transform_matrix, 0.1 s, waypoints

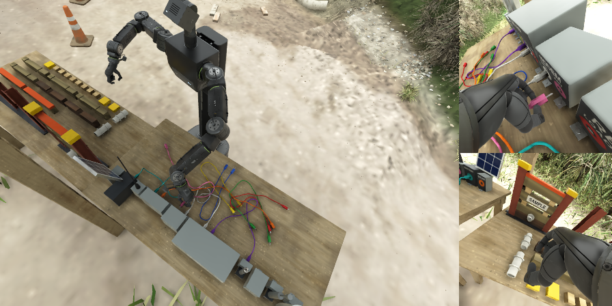R 387 -350 171, -2 26 -97, 100 8 0, 15, tips 14 20 91, 14 59 92, 6 37 62, -8 34 56, -18 33 50. L 580 507 36, 29 -10 -95, 17 -97 15, 3, tips 15 -28 89, 15 -50 91, 6 -38 53, -9 -36 47, -18 -35 43. Base. Camera 755 871 1182, -43 -31 -85, -69 72 9
right matrix: -0.075 0.997 -0.020 0.387 0.963 0.078 0.257 -0.350 0.258 0.000 -0.966 0.171; gripper: 0.015; thumb: 0.014 0.020 0.091; index: 0.014 0.059 0.092; middle: 0.006 0.037 0.062; ring: -0.008 0.034 0.056; little: -0.018 0.033 0.050
left matrix: 0.941 0.174 0.289 0.580 0.210 -0.973 -0.098 0.507 0.264 0.153 -0.952 0.036; gripper: 0.003; thumb: 0.015 -0.028 0.089; index: 0.015 -0.050 0.091; middle: 0.006 -0.038 0.053; ring: -0.009 -0.036 0.047; little: -0.018 -0.035 0.043
base: 0.000 0.000 0.000

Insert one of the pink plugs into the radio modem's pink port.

right index: 0.014 0.059 0.091; ring: -0.008 0.034 0.055; little: -0.017 0.033 0.049
left matrix: 0.939 0.190 0.287 0.567 0.224 -0.970 -0.092 0.506 0.261 0.151 -0.954 0.037; gripper: 0.000; thumb: 0.017 -0.049 0.076; index: 0.019 -0.029 0.076; ring: -0.008 -0.035 0.048
